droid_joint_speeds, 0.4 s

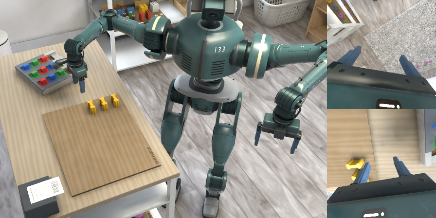R joints 106 125 -102 120 -98 96 36, 194 -537 937, 0 -1 -100, -64 -77 1, 65. L joints -33 129 36 100 121 -81 30, 441 327 1086, 0 0 -100, 0 100 0, 110. Torso joints 392. Base. Camera 1443 208 2092, -71 -20 -67, -29 96 2

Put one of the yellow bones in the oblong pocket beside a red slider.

[0.04, -0.46, -0.19, 0.27, 0.05, -0.09, 0.97, 0.41, 0.01, 0.00, 0.00, 0.00, 0.00, -0.01, 0.00, 0.00, -0.002, 0.000, 0.000, 0.000]
